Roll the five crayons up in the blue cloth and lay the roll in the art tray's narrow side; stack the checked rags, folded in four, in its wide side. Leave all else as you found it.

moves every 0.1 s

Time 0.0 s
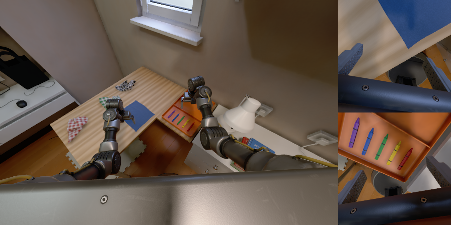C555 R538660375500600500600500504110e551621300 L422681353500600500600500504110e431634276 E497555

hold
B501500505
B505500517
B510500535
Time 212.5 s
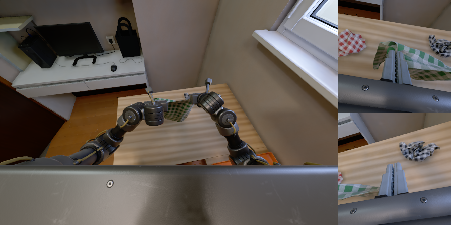C558 R539626362491564576599499512002e584635271 L483627350494565576600500507002e426629287 E500558

hold
hold
hold
hold
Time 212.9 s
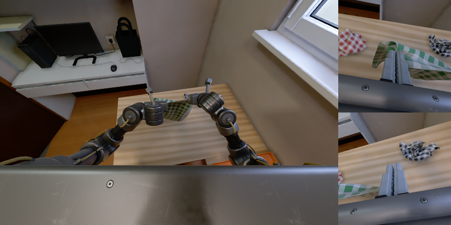C558 R539626362491564576599499512002e584635271 L483627350494565576600500507002e427629287 E500558

hold
hold
hold
hold
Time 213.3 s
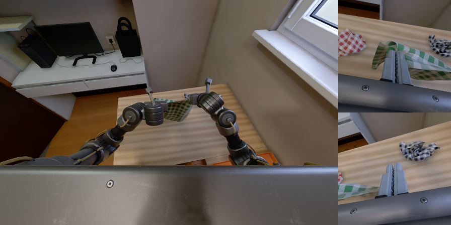C558 R539626362491564576599499512002e584635271 L483627350494565576600500507002e426629287 E500558

hold
hold
hold
hold
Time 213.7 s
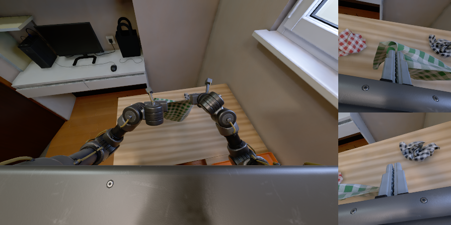C558 R539626362491564576599499512002e584635271 L483627350494565576600500507002e426629287 E500558

hold
hold
hold
hold
R501499495 L501499495500501497500
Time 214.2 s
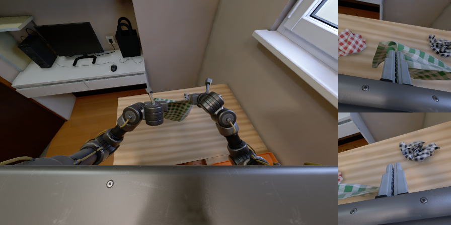C558 R539626362491564576599499512002e584635271 L483627350494565576600500507002e426629287 E500558

R502498489 L502499489500502495500
R504498480 L504498480499503493500
R505497473 L505497473499504492500
R506497467 L506496467499504491500
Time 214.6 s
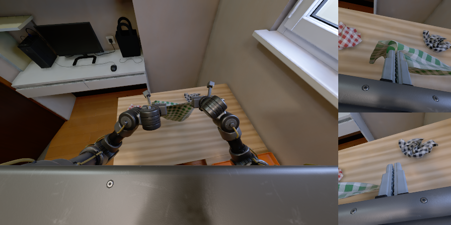C558 R540626356491564576599499512002e586636266 L484626344502566575600493504002e426632280 E500558

R507496466 L506496466499504491500
R507497467 L506497467499505490500
R505497470 L505497470499505490500
R504498477 L504498477499504490500
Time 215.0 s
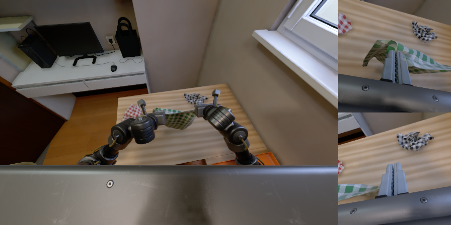C558 R543624342491564576599499512002e591637258 L487625329517565574598478497002e423637269 E500558

R502500485 L503499485498504492500
R501506496 L502506496497502496500
R499513506 L499513506496500501500
R497520514 L497520515495499504500
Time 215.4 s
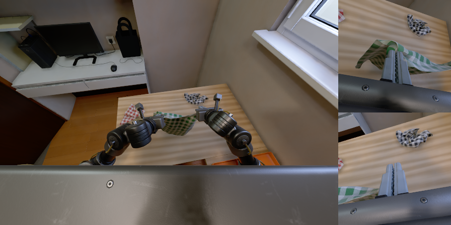C558 R544625339492564576599499512002e593637255 L488626326524566571596471495002e422638265 E500558

R496524519 L497524519495499505500
R496525522499500501500 L496525522496498505500
R495525523497499501500 L495523524497498505500
R493525526496499501500e518480536 L495523526497498506500
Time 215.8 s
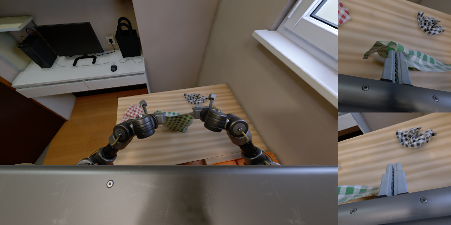C558 R542636348491565576599500512002e599632265 L486637335516572567598479499002e420637268 E500558

R493524528495499501500e522475542 L494522528497498506500
R494523530496499501500e523469542 L494522529497498505500
R494524530496499501500e517472535 L494522530497498505500
R494524531e510477530 L494522531496499504500
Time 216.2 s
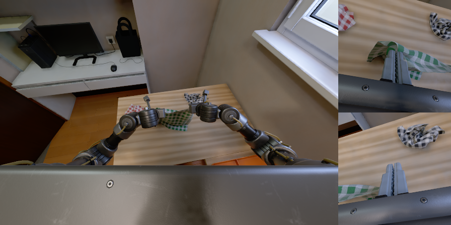C558 R540644358490569572599501512002e608621282 L484645345509576564599486502002e419633276 E500558

R493523533e503481526 L493523533495500503500
R493524536e495486524 L493525535495499503500
R492524538e488491522 L492524538495499503500
R491524537 L492523537495499503500
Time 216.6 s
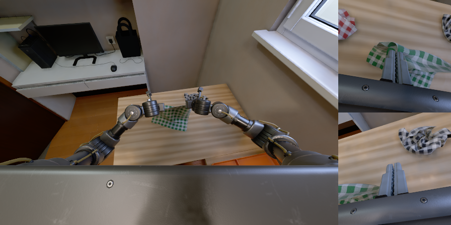C558 R537656374490570571599502513002e606614293 L481656362504581559600492505002e421630285 E500558

R492520533 L494521532495500502500
R494515524 L496515524496500502500
R496510516 L497510516497500502500
R497504507 L498504507498499501500
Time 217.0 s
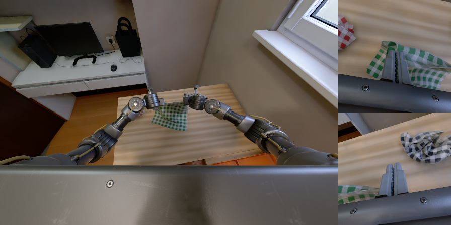C558 R535662384490570571599502513002e600614297 L479663371502584554600495505002e425626291 E500558

hold
L500500499500500500500
hold
R499500500
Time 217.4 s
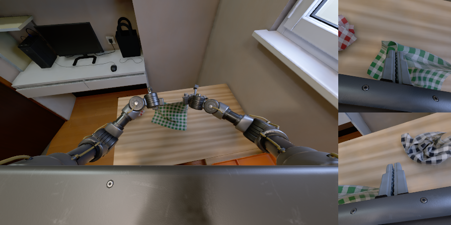C558 R535663385489570571599502513002e600614298 L478663373501585553600496506002e425626291 E500558

hold
hold
L501499502500501500500
R503498499500503502500 L502497511502505500500
R505498499499506504500 L504495521505509500500
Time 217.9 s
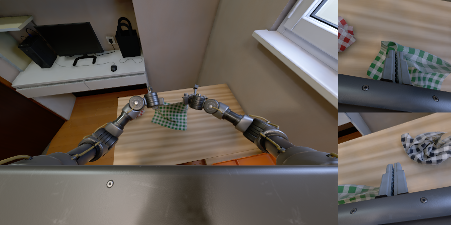C558 R535662385490569571599503512002e599614298 L479663375502584554600496503002e425625293 E500558

R507498499498507505500 L506494531507512500500
R508498499498508505500 L508494535508514500500e487477526
R508500500498508504500 L508497534508513500500
R507502501498508503500 L508501529507511501500
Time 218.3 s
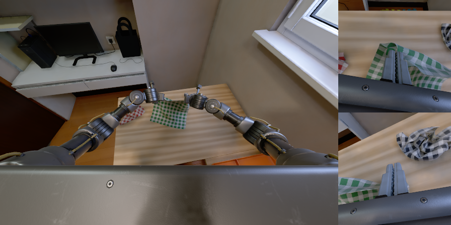C558 R538662385493571570600510501002e599616295 L482661387512579561599497485002e420617302 E500558

R506504501499508503500 L508505525507509502500
R506505501499508502500 L507506523506508502500
R505505501499508502500 L506506518506508502500
R503503501499506502500 L505504512505507501500
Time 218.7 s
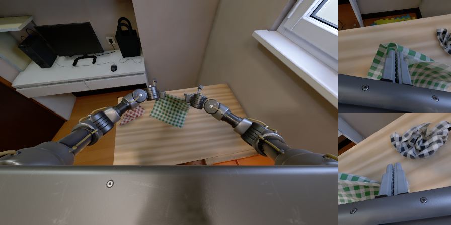C558 R540664386498572570599513489002e597617295 L485663397517574566596501473002e421612307 E500558

R501502500500504501500 L502503506
hold
hold
L500499499
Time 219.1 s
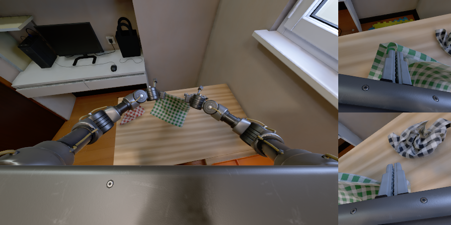C558 R540664386500572570598514486002e597618295 L485664399519572567595502470002e422612308 E500558

hold
hold
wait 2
R497502494499502501500 L498505498496502502500
R494506488499504502500 L496510496491504504500
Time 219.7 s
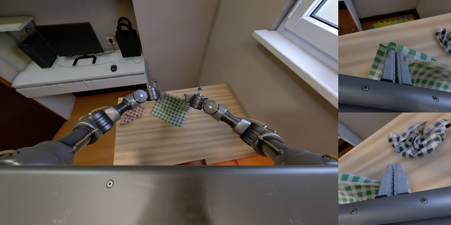C558 R540664385500572569598514485002e597618294 L485665398519573565595503469002e422612308 E500558

R490510482499506503500e497504496 L494515493487506504500
R488513478499507502500 L492518491486507504500
R487515476499506502500 L492520488486506504500
R487518475499505501500 L491521487487504505500
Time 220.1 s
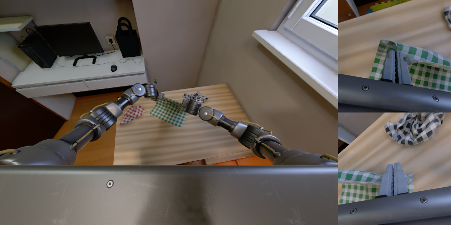C558 R535669377503573568596517477002e595620293 L482672395519585549592502461002e426609311 E500558

R488521476499504501500 L491520486489502505500
R487524476499504501500 L491521484489502504500
R488524477499504500500 L491521483489502504500
R488524477499504500500 L491521484489503504500
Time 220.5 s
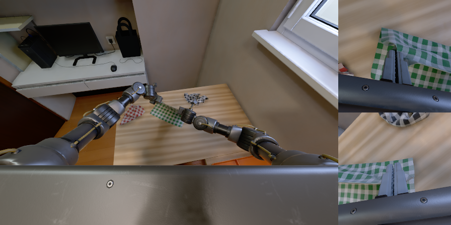C558 R530679367507574567594518471002e592622292 L478680389515592535591501458002e430607313 E500558

R488523477499503500500 L492521484490502504500
R488524476498502500500 L491521484491501504500
R489523476498502500500e489505499 L492520484492500504500
R490522478498502500500 L492519485492500504500
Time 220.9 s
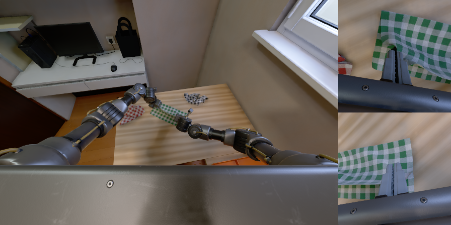C558 R526688358509575565593517467002e587624291 L475689382511597522590500456002e434606314 E500558

R492517483498502500500 L494516488493500504500
R494512487 L496511491494500503500
R498506494 L497506495e509493505
Le504495504
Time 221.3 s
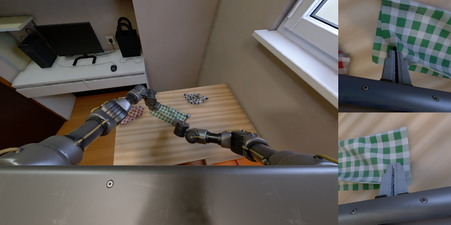C558 R523694353510577564592516465002e585625290 L473694378507599514590500456002e439604316 E500558

hold
hold
hold
R501494504 L502494504503500499500
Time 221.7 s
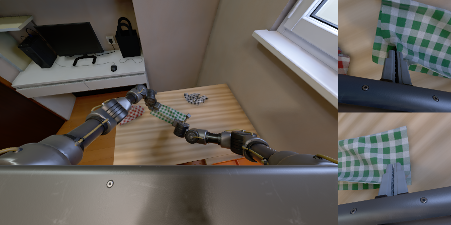C558 R523694353510577563592516465002e584625290 L473694378507599514590500456002e439603316 E500558

R504487509501499500500 L505488509507500497500
R508478516 L508480514510500496500
R511472522502498500500 L509474519512500495500
R512469525502498500500 L511471522513500495500
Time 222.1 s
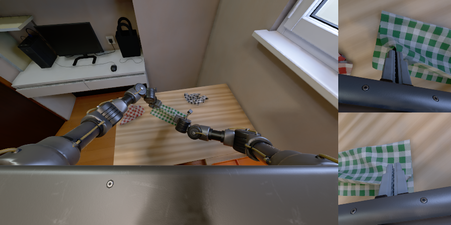C558 R526686358509576565593517467002e588623291 L476687384511596526590501456002e432606314 E500558

R513468527502498501500 L512470523513499494500
R515465529502497501500 L513468524513498494500
R515464529502496501500 L513467525514497494500
R515468529502496500500e509496500 L512472524513497495500
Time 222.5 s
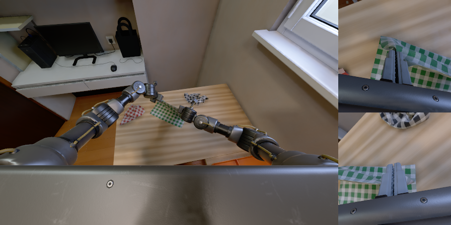C558 R532672370506574567594519472002e593622291 L481674393518588544591502459002e427607313 E500558

R514475528501497500500e504497502 L511478521511497495500
R513488526501498500500 L510489518507498497500
R511502523 L507500513
R509511518 L505507510501500500500
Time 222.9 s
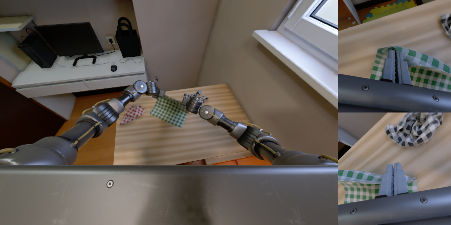C558 R537666380503573568595519475002e594621292 L485669401520582553592502462002e429606314 E500558

R506514513 L502511505
R501516503500501500500 L499513499497501501500
R497517494500502500500 L495515492493502503500
R493518485499503500500 L492517486489502504500
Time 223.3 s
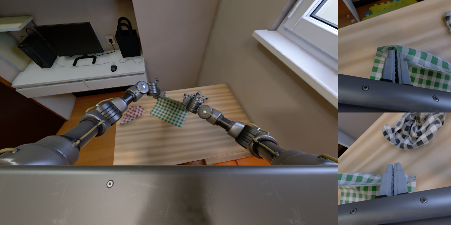C558 R538673383504573568595519474002e592621293 L485674401519585549592502460002e433604315 E500558

R490520480499503500500 L490519481487502505500
R488520477499503500500 L489520479487503505500
R488521476499503499500 L489520479488503504500
R488522475 L489521478488502504500
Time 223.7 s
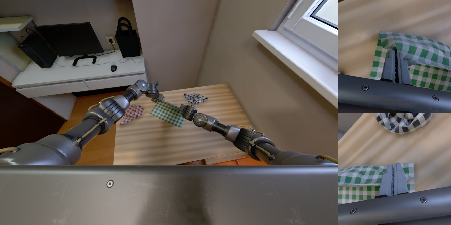C558 R534680375507574567594519470002e589623291 L481681394516592535590501457002e436602317 E500558

R488523475498502499500 L488521478489501505500
R487524474498502500500 L488522478490500505500
R487522475498502500500e489505497 L489522480491500505500
R490518480498502500500 L491518483492500504500
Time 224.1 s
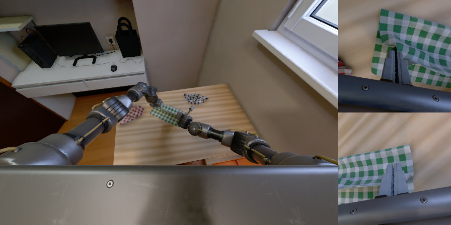C558 R528691364509576565593517467002e585626289 L476691385509598520590500456002e442601318 E500558

R493513486 L494512488494500503500
R496507492499501500500 L496506493
L499502497499500501500
R500500500 L499500499
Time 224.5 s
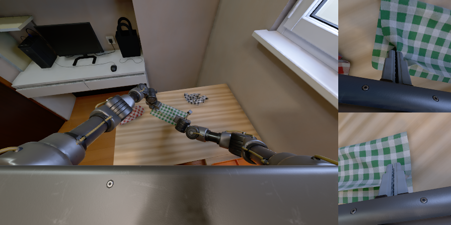C558 R526694360511577563592516465002e583627288 L474695381507599514590500456002e445600318 E500558

hold
hold
hold
hold
R498502496499500500500 L498503497499500500500
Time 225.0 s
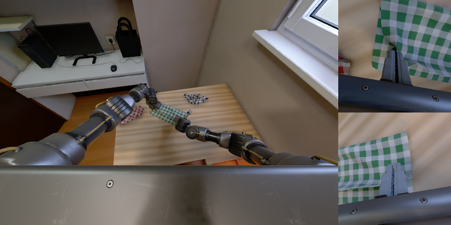C558 R526694360511577563592516465002e583627288 L474695381506599514590501456002e445599318 E500558

R496505492 L497506493498500501500
R494508487498500500500 L495510489498500501500
R493509484 L494511487498500501500
R493509484498500500500 L492511487497500501500
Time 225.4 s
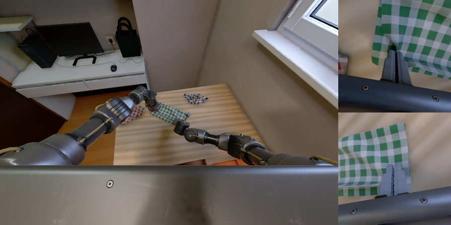C558 R524697355510578562592516465002e582628287 L472699377505599511590500456002e444601317 E500558

R494507487499500500510 L494508490498500501510
R498504493499500500509 L497505495499500501509
R501502496499500500520 L498502498499500500520
hold
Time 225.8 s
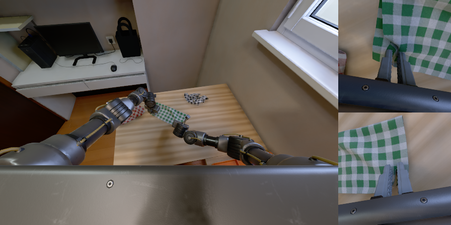C558 R523699352511579560592515464011e581629285 L470700375504599509590500456015e444602316 E500558

R501500499 L499500501500500500500
R500499499
R499498498 L500497500
R497493493 L500489499
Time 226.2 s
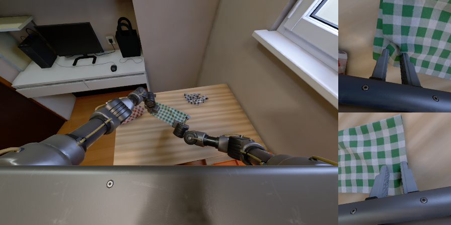C558 R523699351511579560592515464022e582629285 L470700375504599509590500456022e444602316 E500558

R494487488500500500504 L498482498500500500504
R493484486 L496478498
R494485487 L496479498
R497490492 L497486499
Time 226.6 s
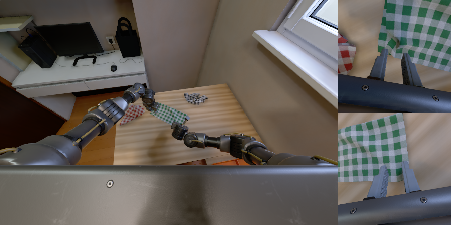C558 R521693346510579560592515464026e584627287 L469691375504599510590500456026e436604316 E500558

hold
R500500499
hold
hold
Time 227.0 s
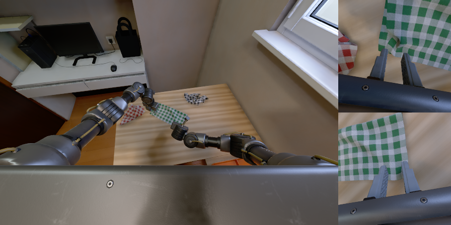C558 R521692345511579560592515464026e583627287 L469691374504599509590500456026e434604316 E500558

R494491507495500502505 L494488497503495499503
R489482514490500503510 L487475495507491497504
R486475521486501504500 L479465494509489496500e453515482
R484474525484501504504 L475462494509488496500e457510483
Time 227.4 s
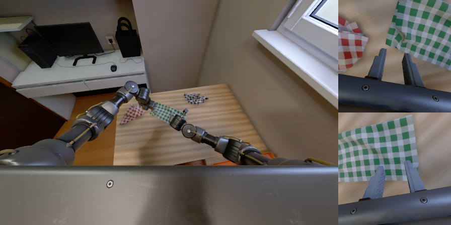C558 R516685352507588548591514462037e578631281 L463680373506598519594500467030e422608311 E500558

R483480527483501503500 L474466498508488497500
R483488529483501503500 L474474502508490498500
R480492531483501502500 L475478507507491499500
R479492530484501502500 L475481509506492499503
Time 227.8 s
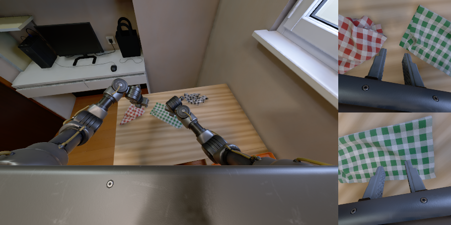C558 R508680363504597525591507458037e554630284 L453669374506595531598500481030e410610306 E500558

R483494519489501502500 L483487508504495500500
L492495503502498500500
R500499501499500500503e501496506 L499498500501499500500
R497497508496500500500e493486518 L495494503502497500500
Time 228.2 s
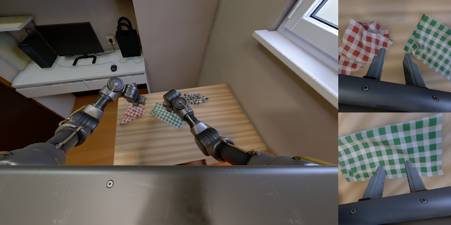C558 R505679367503598518590505458039e546624291 L449667375505594534599501485033e407610305 E500558

R489496518490501501500 L487490508504495500500
R485497516490501502500 L486492509504496500500
R490498507495500501500e492481518 L491498505
Re503493509
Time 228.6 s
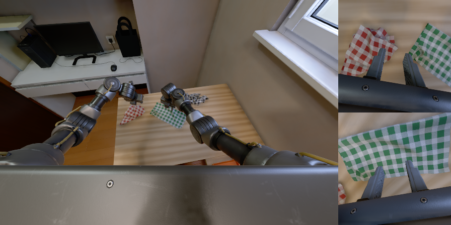C558 R502678371502600507590501457040e540614301 L446665378503593538599501489033e405609304 E500558

Re506494508 L502498498500500500500
R501499502498500501500 L501497500501498500500
R496499507493500501500 L495496504503496500500
R492499507492500501500e488469523 L492498505
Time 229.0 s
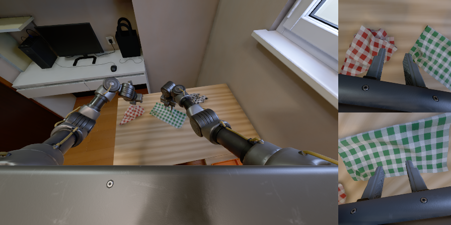C558 R500678373501600503590501457040e538608307 L444664379502592540600501492033e402610304 E500558

Re494482513 L494499503501498499500
hold
hold
hold
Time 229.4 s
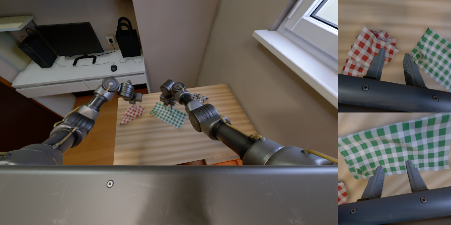C558 R499678374500600500590500457040e537603310 L443663379502591540600501493033e402609303 E500558

hold
hold
L498502501
R499500500
